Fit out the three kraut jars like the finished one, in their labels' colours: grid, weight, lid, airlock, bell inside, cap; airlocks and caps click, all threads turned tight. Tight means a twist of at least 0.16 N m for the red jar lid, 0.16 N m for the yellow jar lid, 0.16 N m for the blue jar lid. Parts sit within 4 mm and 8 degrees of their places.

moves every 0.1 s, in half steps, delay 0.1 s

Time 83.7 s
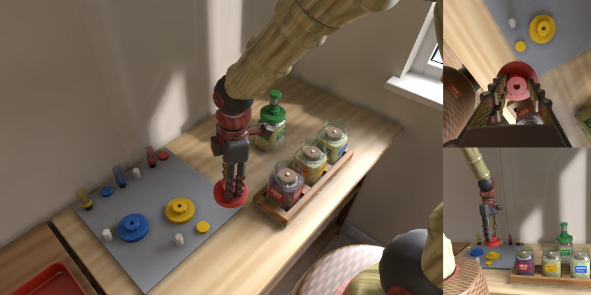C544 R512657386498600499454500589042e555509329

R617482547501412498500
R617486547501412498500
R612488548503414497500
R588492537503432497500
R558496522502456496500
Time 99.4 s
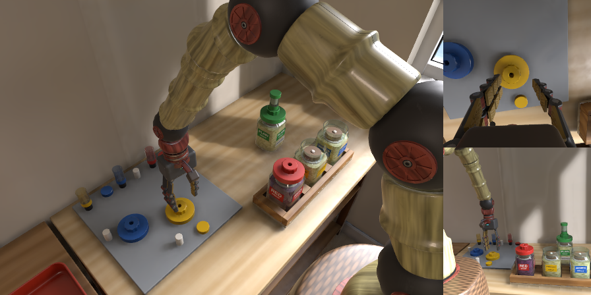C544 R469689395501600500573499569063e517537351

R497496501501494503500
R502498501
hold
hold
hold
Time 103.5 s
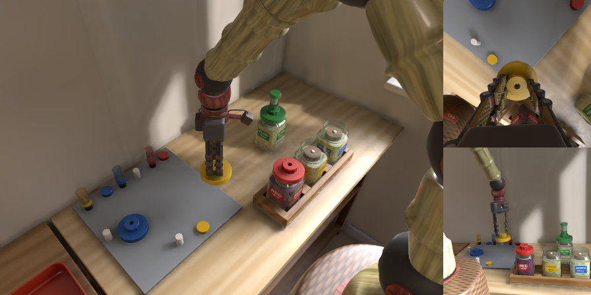C544 R501657405498600500492500600041e548514341

R622454534499440497500
R624462535500442496500
R625472538502442496500
R626482536501440498500
R629494535501440498500
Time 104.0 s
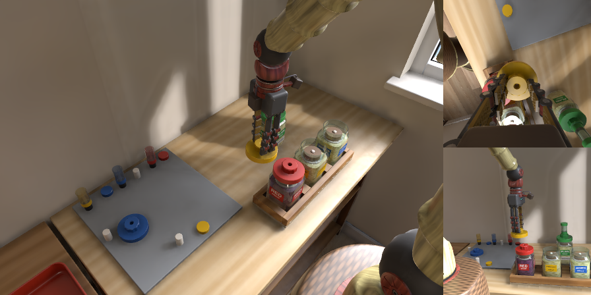C544 R531648414499600499445500584041e560510339

R627506534501442498500
R618520530502446496500
R604528527502450496500
R575526519501462498500
R545516511501478498500
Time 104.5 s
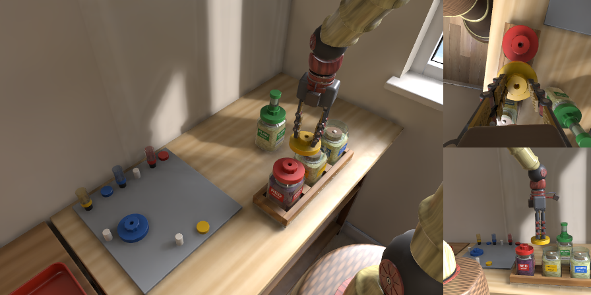C544 R564652424499600499409500542041e571513347

R521508502502490496500
hold
hold
hold
hold
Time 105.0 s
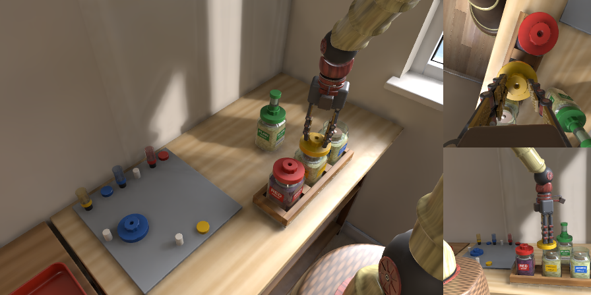C544 R568654425501600499406501535041e572514348

R501496498
hold
R498494495
hold
hold
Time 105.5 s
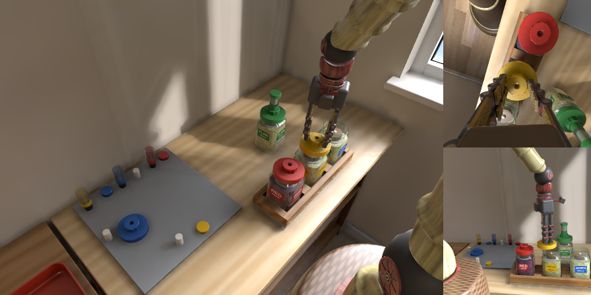C544 R568654425500600499406501535041e572513348

hold
hold
R503502503
R506506511
R508514521502500501500
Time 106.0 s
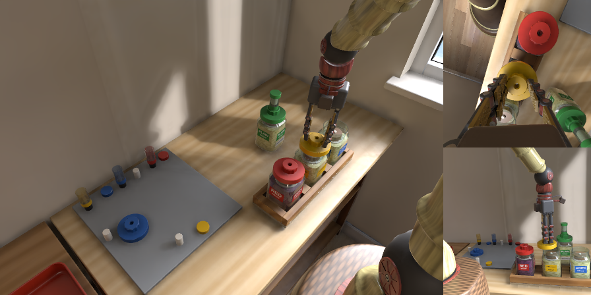C544 R569655426500600499406501535041e572514350

R511518526
R508522517
R503520503
R500512496
hold
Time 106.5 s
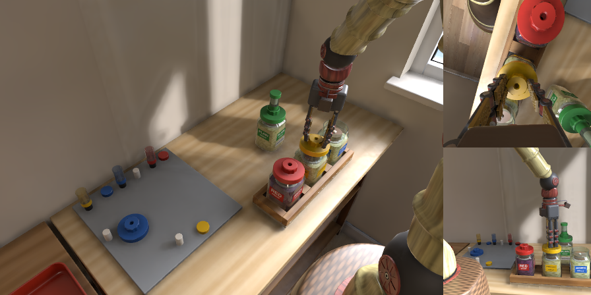C544 R570661431500600500406500535041e573518355

R500496496
hold
hold
R501502498
R501506498500508500500
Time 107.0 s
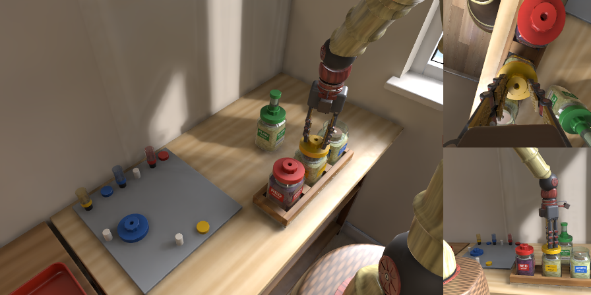C544 R570661430500600500406500535041e573518355

R501504498500548500500
R501502498500590500500
R501502498500610500500
R501500498500616500500
R502500496500616500500
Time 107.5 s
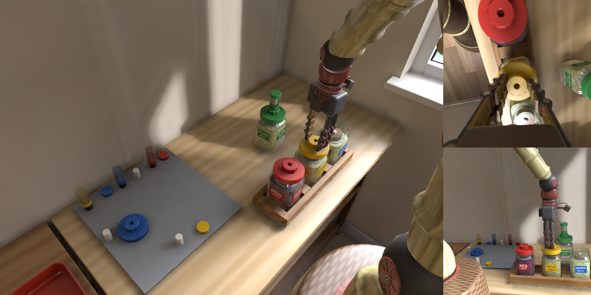C544 R570662430500600500458500591041e573518356

R502500496500616500500
R502500496500616500500
R502500496500616500500
R502500494500616500500
R502500494500616500500
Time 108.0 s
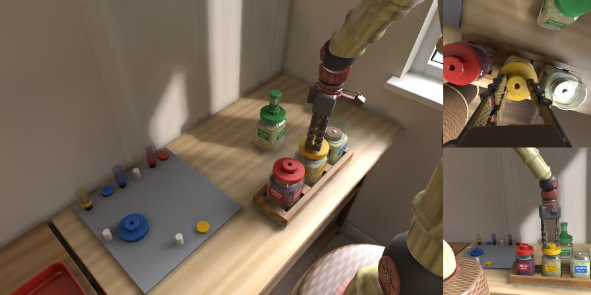C544 R570662431500600500561500580041e573518356

R501500494500616500500
R501500494500616500500
R501500494500616500500
R500500496500614500500
R500500496500614500500
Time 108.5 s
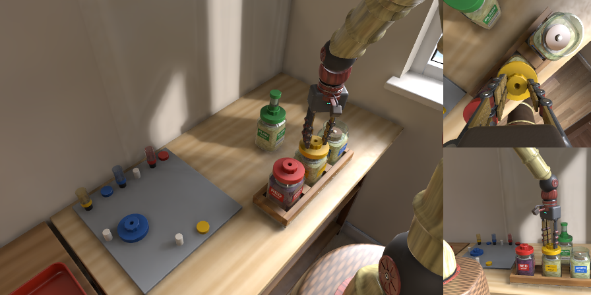C544 R570662431500600500600500494041e573518355

R498498495500616500500
R498498495500616500500
R498498495500614500500
R497498497500614500500
R497498497500614500500
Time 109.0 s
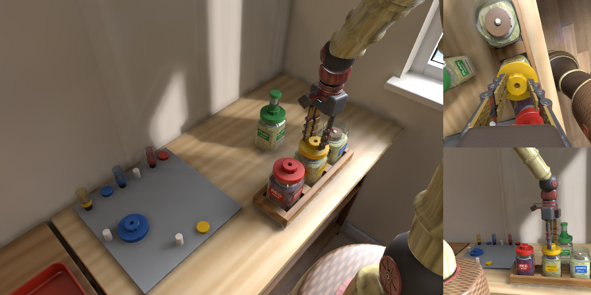C544 R570662430500600500532500405041e573518356

R497498497500614500500
R499498497500616500500
R499498497500616500500
R498498499500614500500
R498498499500614500500
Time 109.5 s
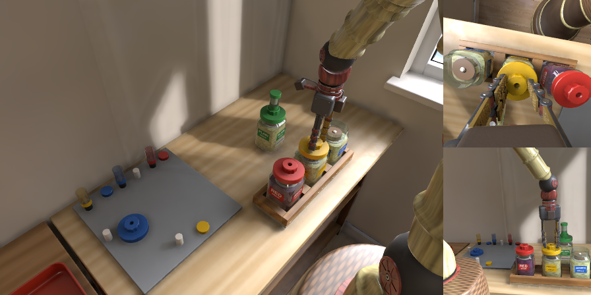C544 R570662430501600500439500421041e573519356

R498498499502606501500
R500496500502566501500
R500496500500524500500
hold
hold
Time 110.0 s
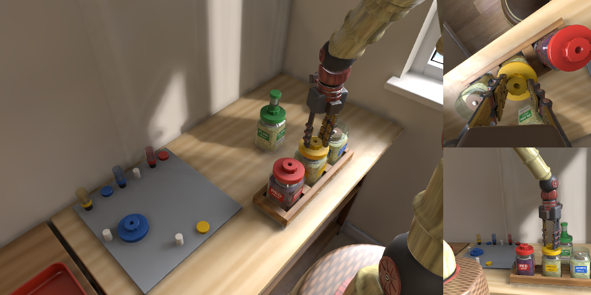C544 R570662430500600499404500471041e573519356

R501496498502500501517
hold
hold
hold
hold
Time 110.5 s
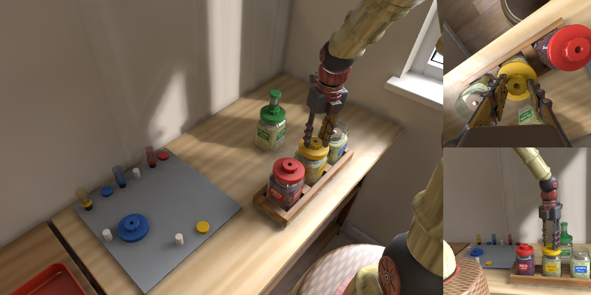C544 R570662430500600500404500471045e573519356

hold
hold
hold
R499498497500492500500
R499498497500452500500
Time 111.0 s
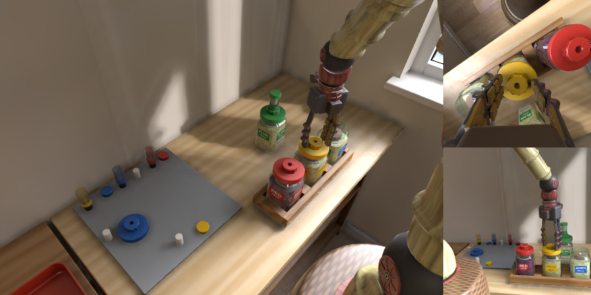C544 R570662430500600500405500469058e573519356

R499496497500410500500
R502496496500390500500
R502496496500388500500
R502496496500388500500
R499496497500386500500
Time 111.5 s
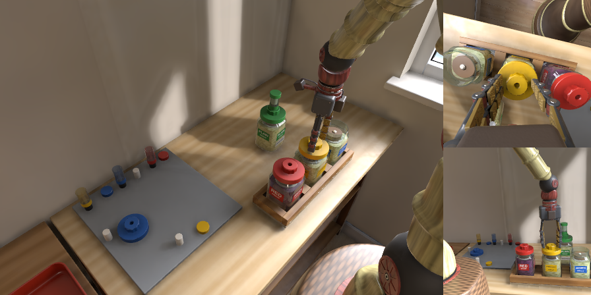C544 R570662430500600500461500408058e573519356

R499496497499386502500
R502498496499388502500
R502498496502388501500
R500496496502386501500
R499494497500386500500
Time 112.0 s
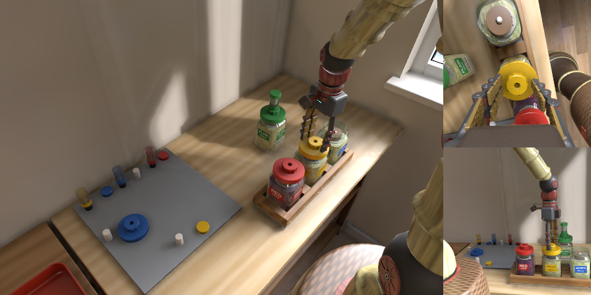C544 R570662430500600500563500422058e573519356

R501496498500388500500
R501498498500388500500
R501498498500386500500
R499496497500386500500
R500496496500388500500
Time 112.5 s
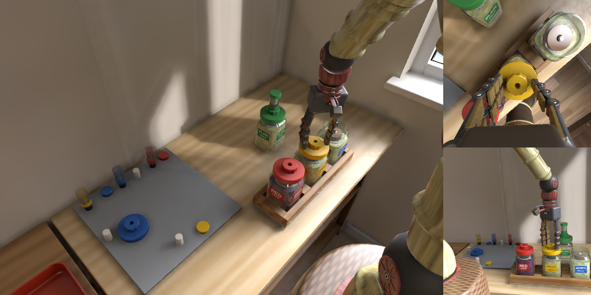C544 R570662431500600500598500518058e573519356

R500496496500388500500
R502496496502388501500
R501496498502386501500
R499498497500394500500
R499498497500434500500
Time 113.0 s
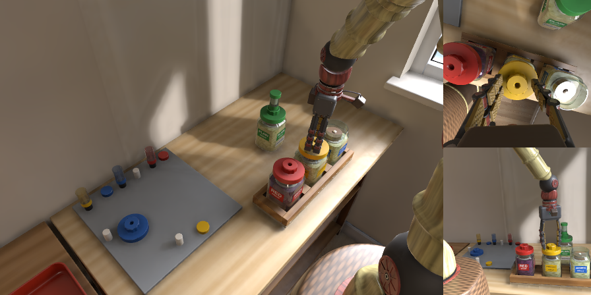C544 R570662430500600500532500595058e573518356

hold
hold
hold
R502496496500500500500
R502496496500500500472
R499496497
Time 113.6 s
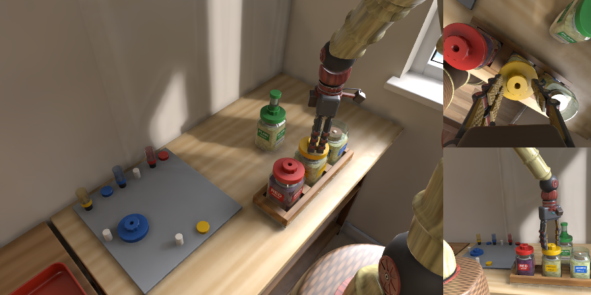C544 R570662430500600500514500599058e573519356

R499496497
hold
hold
hold
hold
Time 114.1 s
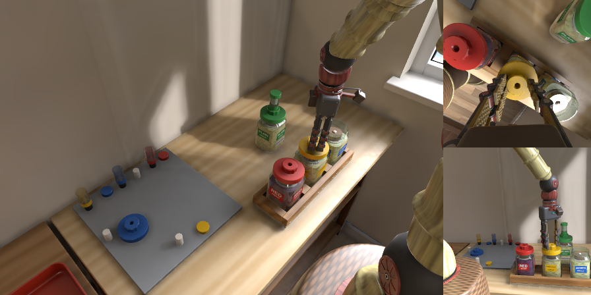C544 R570662430500600500514500599042e573519356

hold
R500496496500508500500
R500498496500546500500
R500498496500586500500
R500498496500604500500
